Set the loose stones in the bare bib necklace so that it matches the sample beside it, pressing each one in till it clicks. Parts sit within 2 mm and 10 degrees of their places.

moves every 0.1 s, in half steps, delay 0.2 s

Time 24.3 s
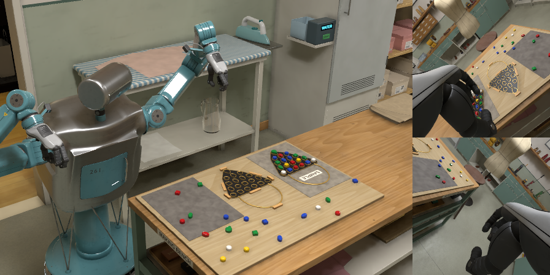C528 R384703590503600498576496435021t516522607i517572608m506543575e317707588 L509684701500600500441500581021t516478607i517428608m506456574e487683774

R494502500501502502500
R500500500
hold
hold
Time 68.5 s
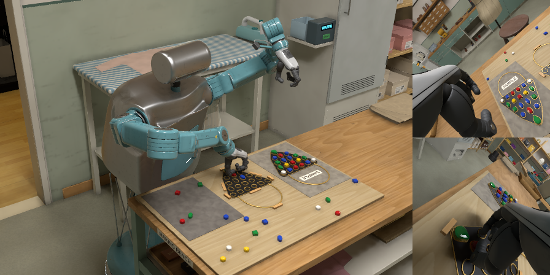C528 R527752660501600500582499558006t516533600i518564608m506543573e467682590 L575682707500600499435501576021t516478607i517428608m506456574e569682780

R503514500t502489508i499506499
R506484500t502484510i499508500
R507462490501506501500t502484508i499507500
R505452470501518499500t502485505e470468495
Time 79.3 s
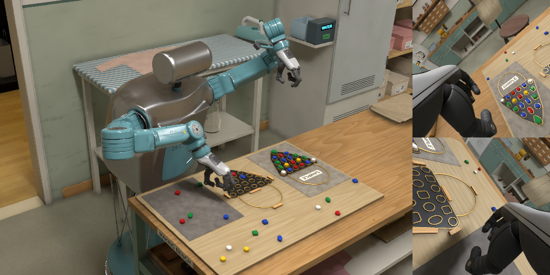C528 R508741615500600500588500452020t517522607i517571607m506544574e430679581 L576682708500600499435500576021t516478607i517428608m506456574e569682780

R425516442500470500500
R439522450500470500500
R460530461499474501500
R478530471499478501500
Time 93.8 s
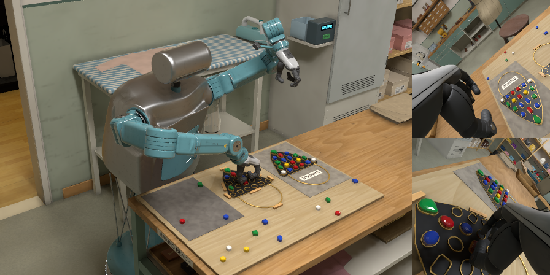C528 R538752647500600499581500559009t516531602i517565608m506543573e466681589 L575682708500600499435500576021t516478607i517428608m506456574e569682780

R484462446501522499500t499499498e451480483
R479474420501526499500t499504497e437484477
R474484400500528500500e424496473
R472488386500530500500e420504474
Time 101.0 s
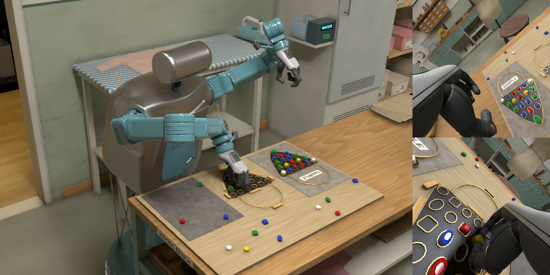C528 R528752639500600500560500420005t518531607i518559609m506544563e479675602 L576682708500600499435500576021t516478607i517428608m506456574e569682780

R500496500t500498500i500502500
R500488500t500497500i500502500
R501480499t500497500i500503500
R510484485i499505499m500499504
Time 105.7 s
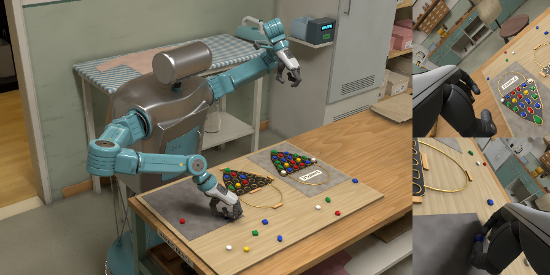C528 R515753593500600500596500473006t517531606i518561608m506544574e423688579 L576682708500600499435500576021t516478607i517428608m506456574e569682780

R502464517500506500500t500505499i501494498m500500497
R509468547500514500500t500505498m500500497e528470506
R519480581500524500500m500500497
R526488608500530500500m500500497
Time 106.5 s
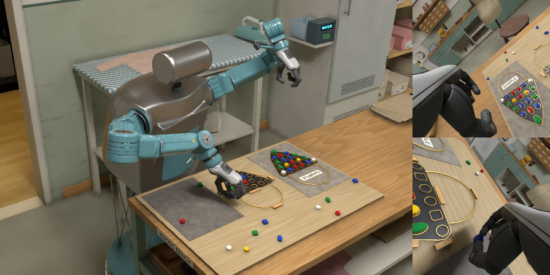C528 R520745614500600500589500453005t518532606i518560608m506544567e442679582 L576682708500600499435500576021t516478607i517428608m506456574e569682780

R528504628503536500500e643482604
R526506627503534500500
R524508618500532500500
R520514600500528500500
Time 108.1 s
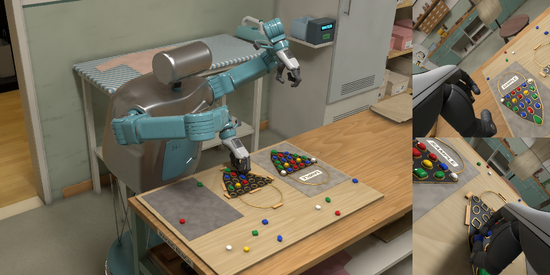C528 R531751663500600500557500418005t518532607i518560608m506544563e494682618 L576682708500600499435500576021t516478607i517428608m506456574e569682780

R500508500e502514496
hold
hold
hold
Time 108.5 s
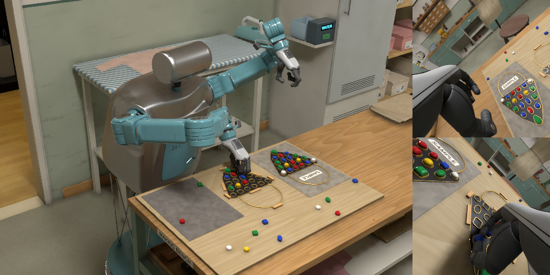C528 R531752662500600500558500418005t518532606i518560608m506544563e494686616 L576682708500600499435501576021t516478607i517428608m506456574e569682780

R500504500t500503498i501495497m500501500e501508499
R500500500t500501499i500498499e502514496
Rt500499500i500501500m500499500e502518496
R500496500t500498500i500501500m500499500
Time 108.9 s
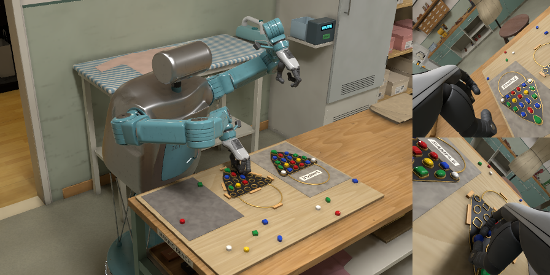C528 R531752662500600500558500418005t518532606i518560608m506545563e494686616 L576682708500600499435500576021t516478607i517428608m506456574e569682780

R500486500t500497500i500502500e499506496
R502480496t500497500i500503500e497498497
R512486483t500499500i500504500m500500504
R522500474m500500506
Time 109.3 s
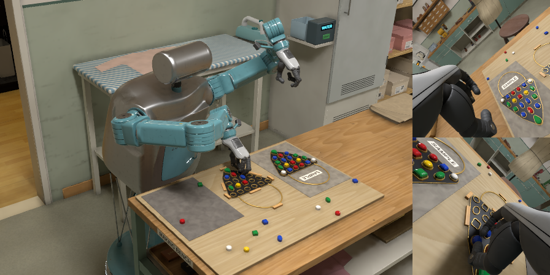C528 R531750662500600500558500418008t518530606i518561608m506544563e494689615 L576682708500600499435500576021t516478607i517428608m506456574e569682780

R516528485m500501507
R504546502i499500500m500500506
R498540507m500500505
R500536500t502497505
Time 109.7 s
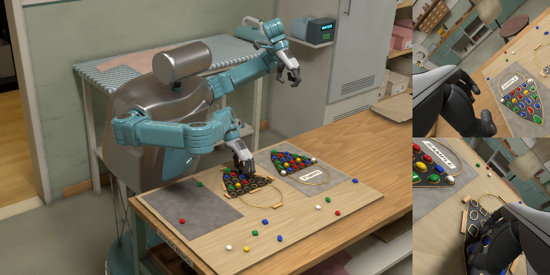C528 R534751659501600500558500418008t517531604i518565608m506544569e493689613 L575682708500600499435501576021t516478607i517428608m506456574e569682780

Rt502495508
Rt503493509
Rt504492510
R502512493t503486510i499506500e500488503
R502482490t503481511i499507500m500500501e493456504
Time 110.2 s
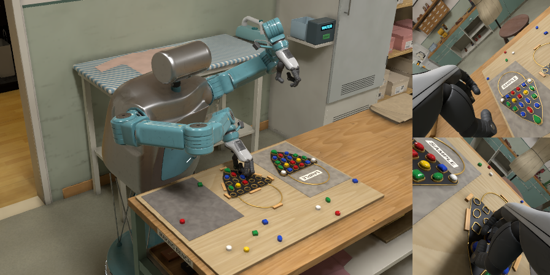C528 R533752660501600501558500418006t515534600i517565608m506544573e494691614 L575682708500600499435501576021t516478607i517428608m506456574e569682780

R499464482t503481509e483450494
R497458470
R496464446t499501498
R496474418t498507496
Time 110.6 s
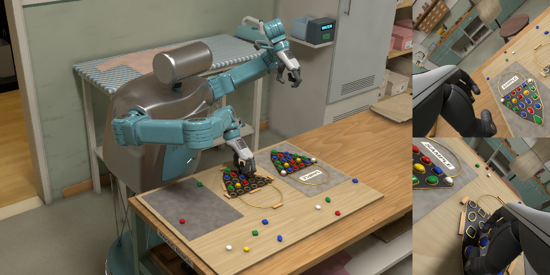C528 R534748658500600501557501418025t518518610i517571608m506544574e492684613 L576682707500600499435500576021t516478607i517428608m506456574e569682780

R494482398
R493488388t499505497
R493492382e418496434
R493494380
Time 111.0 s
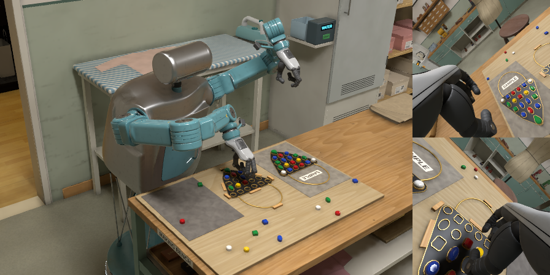C528 R533742642500600500558500418023t517520608i517572608m506544574e481681601 L576682708500600499435500576021t516478607i517428608m506456574e569682780

R493496380
R493500380e422524453
R493500380e427526461
R495500381e433520470
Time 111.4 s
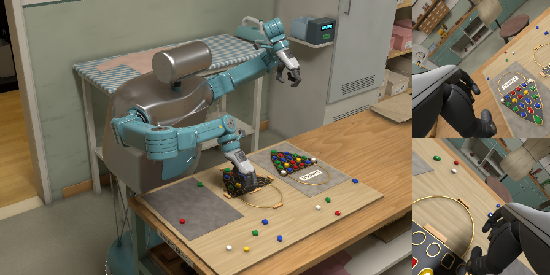C528 R531741617500600501558500418020t517522606i517572608m506544574e463682588 L576682708500600499435501576021t516478607i517428608m506456574e569682780

R495500381
R493502380
R493506380
R495510381
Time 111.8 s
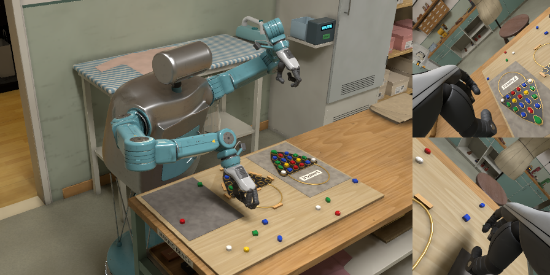C528 R530741592500600501558501418020t517522606i517572608m506544574e449686581 L576682708500600499435501576021t516478607i517428608m506456574e569682780

R493514388e475512494
R493518397
R495522414499502499500
R497532439
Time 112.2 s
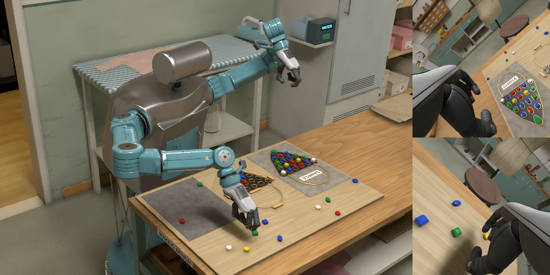C528 R528743567500600501558501418020t517522606i517572608m506544574e441690579 L576682708500600499435500576021t516478607i517428608m506456574e569682780

R499526465
R499514484
hold
hold
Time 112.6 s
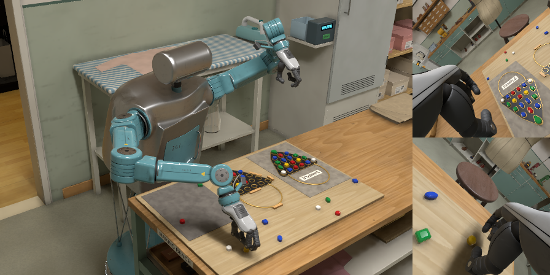C528 R528748553500600501557501418020t517522606i517572608m506544574e440694578 L576682707500600499435500576021t516478607i517428608m506456574e569682780

hold
hold
R504514504t500501500i500497499
R510526507t501503500i501494499
R508526506500502500500i501495500
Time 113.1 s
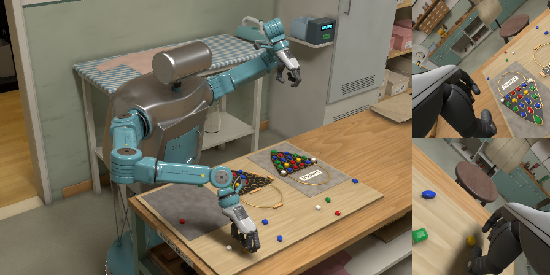C528 R528749552500600500557500418020t517522606i517572608m506544574e440694578 L576682708500600499435500576021t516478607i517428608m506456574e569682780

R504516502t501503500i501495500
R500508500t500503500i500495500
Ri500495500
Rt500503500i500495500
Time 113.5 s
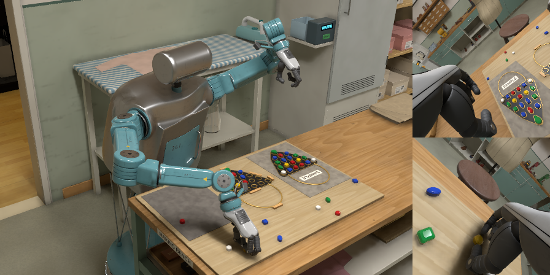C528 R529753553500600500556500417015t517525606i518566608m506544574e442696578 L576682708500600499435500576021t516478607i517428608m506456574e569682780

Rt500503500i500495500
Rt500504500i500495500
Rt500504500i500495500
Rt500499500i500499500
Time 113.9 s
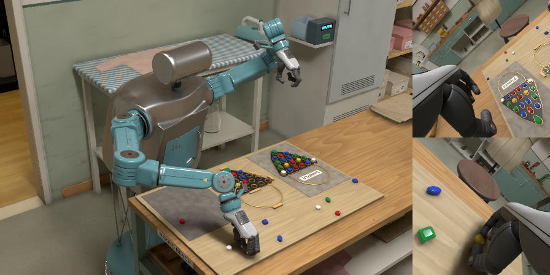C528 R529753553500600500556500417008t517529606i518560608m506544574e442696578 L576682708500600499435500576021t516478607i517428608m506456574e569682780

Rt500501499i500498498m500500499
R500502500t501504498i501496497m500500497
Rt501506498i501495497
R500498500m500500497
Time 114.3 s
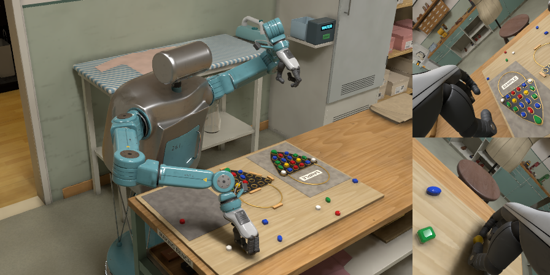C528 R529753553500600500556500417007t517529606i518559608m506544574e442696578 L576682708500600499435500576021t516478607i517428608m506456574e569682780

R500482500t500503498m500500497
R501466504m500500497
R505464531m500500497e503476503
R507472562
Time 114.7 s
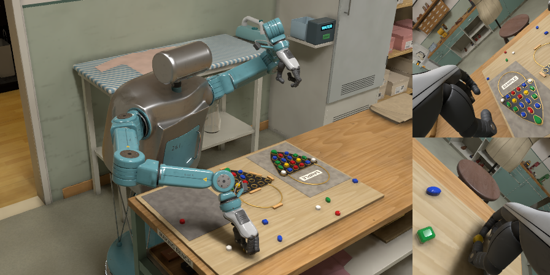C528 R529752553500600500556500417005t518532607i518559608m507544570e442696578 L576682707500600499435500576021t516478607i517428608m506456574e569682780

R512482594m500500497
R514490614
R517494625e541484511
R515496626500498503500m500500497e551482515
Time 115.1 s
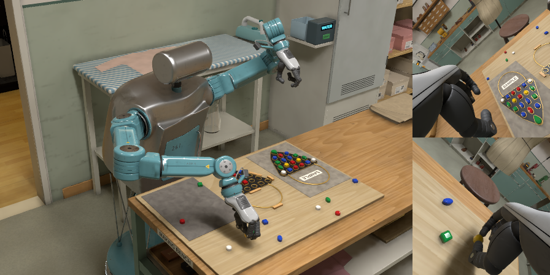C528 R530746565501600500556500417005t518532607i518559608m507544567e443692579 L576682708500600499435500576021t516478607i517428608m506456574e569682780

R514498625e557482520
R514500625
R517502625m500501499
R517502625
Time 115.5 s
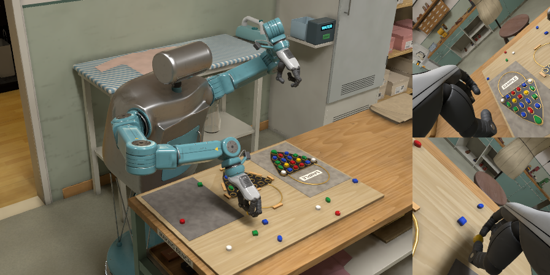C528 R533745592500600499557500418005t518532607i518559608m507544564e453688582 L576682708500600499435500576021t516478607i517428608m506456574e569682780

R515502623e579490546
R514502625501498499500e581488556
R517502625e582494563
R514506622e580502570
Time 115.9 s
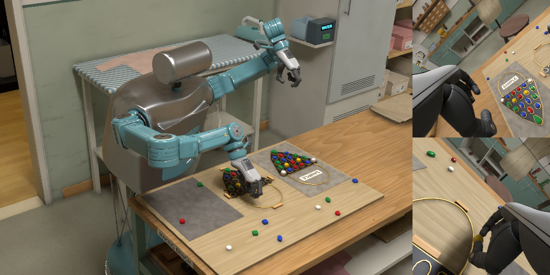C528 R537745618500600500557500418005t518532607i518559608m507545563e469687590 L576682708500600499435500576021t516478607i517428608m506456574e569682780

R511512605e569506567
R509514582e552506558
R506522547
R504526516
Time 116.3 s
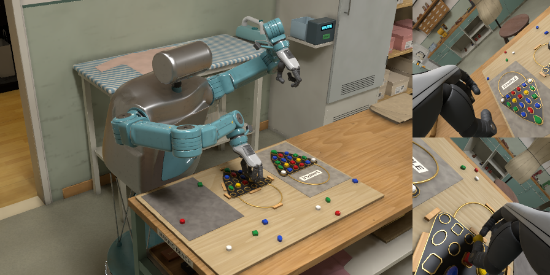C528 R540746643500600500557500418005t518532607i518559608m507545563e485686604 L576682708500600499435500576021t516478607i517428608m506456574e569682780

R500520500
hold
hold
hold
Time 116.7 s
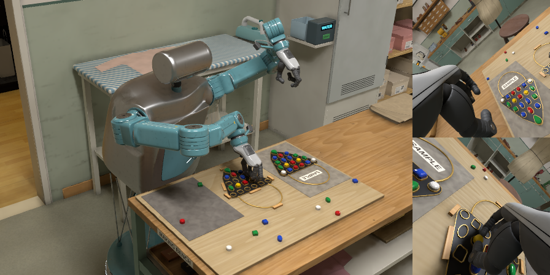C528 R540751649500600500557500418005t518532607i518559608m507545563e489689608 L576682707500600499435500576021t516478607i517428608m506456574e569682780

R500502500500498500500
R500504500500496500500
R499508499
R499512499
R500510500
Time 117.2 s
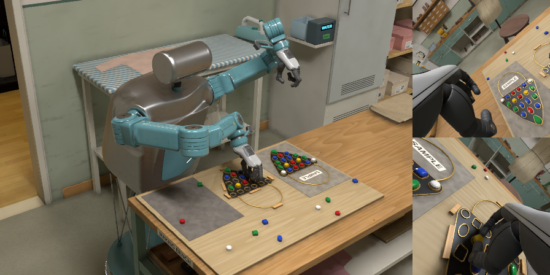C528 R540751649500600500559500419005t518532607i518559608m507545563e489689608 L576682708500600499435500576021t516478607i517428608m506456574e569682780

hold
hold
R500502500t499501499i500497499
R500500500t500500501i500499500
R500498500t500499500i500501500
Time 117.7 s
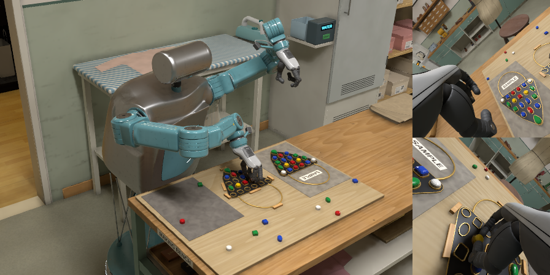C528 R540752649501600500559500419005t518532606i518560608m507545563e489690607 L576682708500600499435500576021t516478607i517428608m506456574e569682780

R500496500t500498500i500502500
R500488500t500497501i500503500
R503480497t500497500i500503500m500500501
R513484485t500499500i500503500m500499505
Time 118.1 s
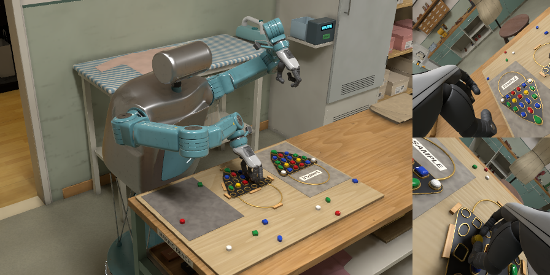C528 R540752649500600500559500419007t518531606i518561608m507545563e489689607 L576682708500600499435500576021t516478607i517428608m506456574e569682780

R520500475m500499506
R516528485m500500506
R504548502m500500506
R498542507t500500501m500500505
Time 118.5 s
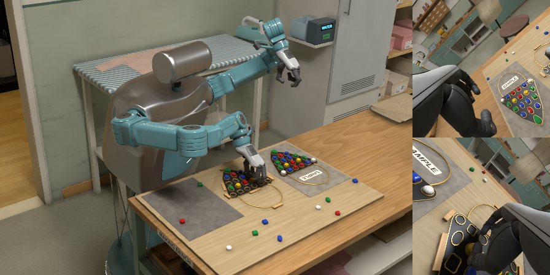C528 R543750646500600500559500419010t518529607i518564608m507544568e488689606 L576682708500600499435500576021t516478607i517428608m506456574e569682780

Rt502498503
hold
R500532494499500501500t503495507
Rt504494508
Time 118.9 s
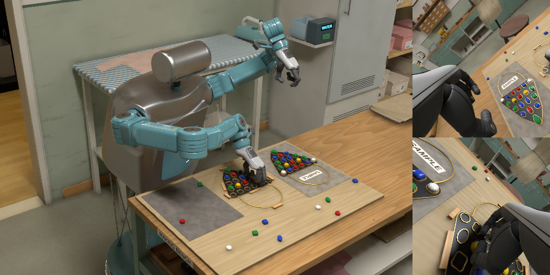C528 R543752647501600501559500419006t515533600i518564608m507544573e489691607 L575682708500600499435501576021t516478607i517428608m506456574e569682780

R502512493t504489509i499506499e501496501
R503482489t504483510i499508499m500500501e494480497
R499462482t504483509e485472490
R491454470497498500500t502487504i499503500
R480462447499496499500t498500498
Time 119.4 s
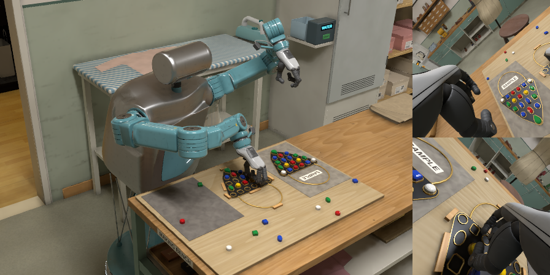C528 R543751646500600501559501419015t518526606i517569607m507544573e488689606 L576682707500600499435500576021t516478607i517428608m506456574e569683780

R474474420500496500500t497505497
R470482399500496500500t497506497
R467488390500494500500e408496433
R465492385500494500500t500502499e401498439
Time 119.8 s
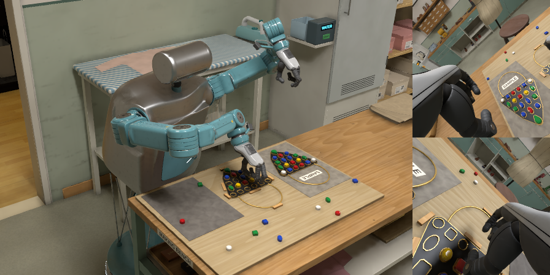C528 R540743635500600500561500421025t518518608i517572607m507544574e479685598 L576682708500600499435500576021t516478607i517428608m506456574e569682780

R465496382500496500500
R463498380500496500500
R463502380499494501500
R465502382499494501500
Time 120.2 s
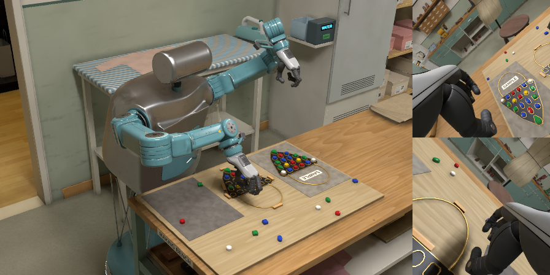C528 R533741611500600500564500423021t517522606i517572607m507544574e459685585 L576682708500600499435501576021t516478607i517428608m506456574e569682780

R463502383500496500500e417514482
R463502383500496500500e422512488
R465506382500494500500e432516493
R467514387500494500500e444518496
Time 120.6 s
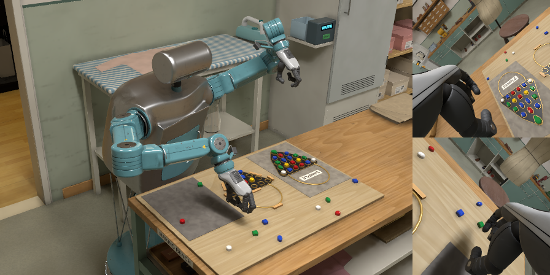C528 R525741586500600500567500426021t517522606i517572607m507544574e439689579 L576682708500600499435500576021t516478607i517428608m506456574e569682780

R469520397499496499500e456520497
R474524417499496499500e469516499
R482532440
R488528464499498501500
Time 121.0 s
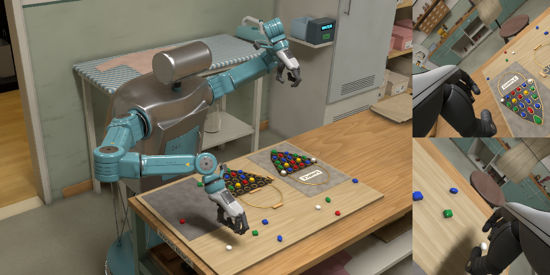C528 R518743562500600501570500428021t517522606i517572607m507544574e427693578 L576682708500600499435501576021t516478607i517428608m506456574e569682780

hold
R500504497
hold
hold
